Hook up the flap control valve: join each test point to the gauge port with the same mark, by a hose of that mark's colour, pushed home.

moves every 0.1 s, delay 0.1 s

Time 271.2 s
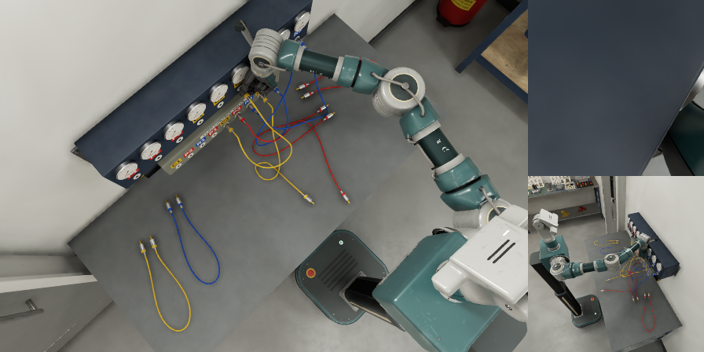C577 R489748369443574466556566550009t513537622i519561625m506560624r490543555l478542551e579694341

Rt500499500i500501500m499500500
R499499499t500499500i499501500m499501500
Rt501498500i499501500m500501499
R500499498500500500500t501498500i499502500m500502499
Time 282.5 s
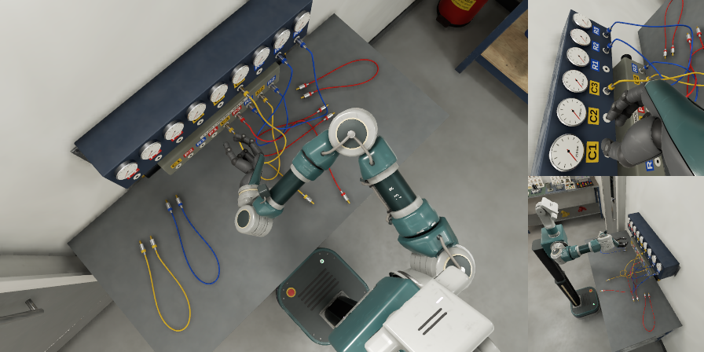C577 R482733324431500573566541563024t515527624i524567625m507566625r491541566l478539559e551684314

hold
hold
hold
R506508495498506497500
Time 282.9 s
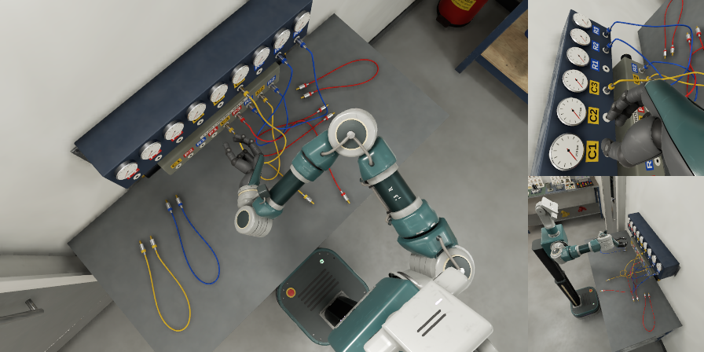C577 R482733325431500573566541563024t515527624i524567625m507566625r491541566l478539559e551684314

R512517492496512495500e487509493
R517525489493519492500e480509487
R518526489492524491500e475504481
R518526488490527490500e475502479
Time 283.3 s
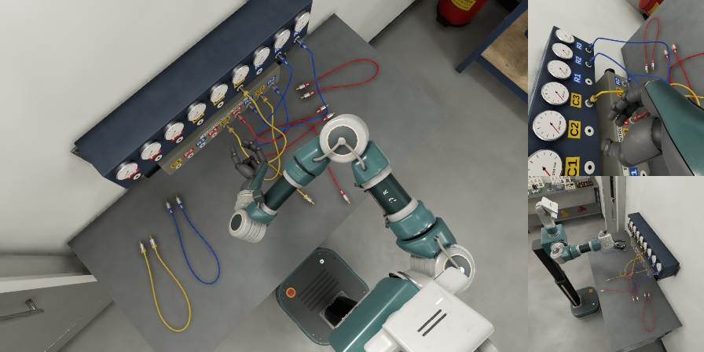C577 R488740323446510584580539546024t515527624i524567625m507566625r491541566l478539559e547686312

R516524490488527491500e478503481
R515522491487527493500e483506485
R514521493486527495500e487509489
R513521493486527496500e491510492
